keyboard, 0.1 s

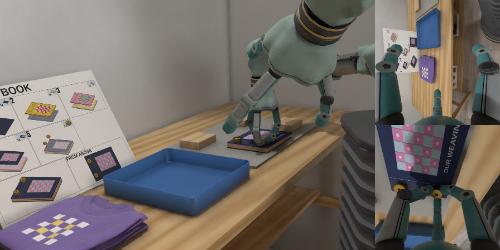R 195 368 1253, 0 100 0, 57 0 -82, 19, tips 0 -17 146, 13 7 146, -17 10 146. L 113 128 648, -25 68 69, 91 41 -8, 142, tips 0 82 147, 71 -41 147, -71 -41 147. Base. Camera 411, -1 24 97, 100 5 0

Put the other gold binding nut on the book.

R> s1 e11 x15
